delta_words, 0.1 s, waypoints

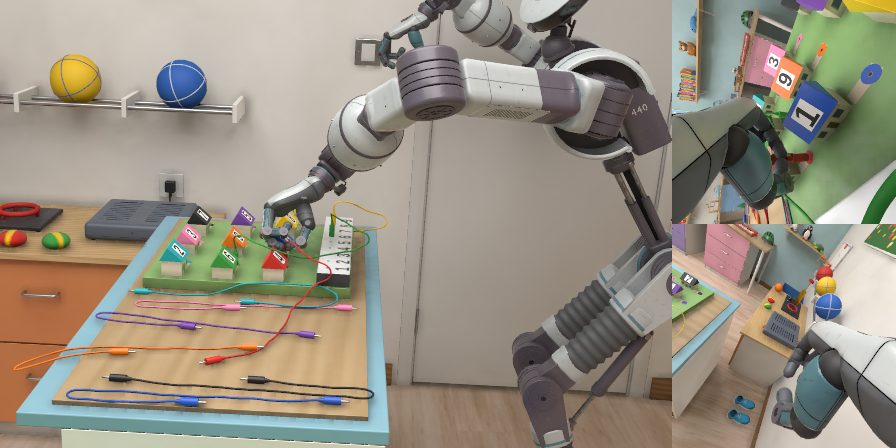R 197 287 2584, 0 100 -1, -99 1 10, 8, tips 24 38 133, 27 78 136, 8 54 93. L -86 609 1843, -2 79 -61, 100 0 -3, 0, tips 24 -46 133, 27 -67 136, 9 -54 92. Base. Camera 688, 1 28 96, 100 -5 0

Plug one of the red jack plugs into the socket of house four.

R right 1 close 1t500501499i500500500m500500499 L down 12 tipaway 1t502488494i503513493m500500497 B500500500
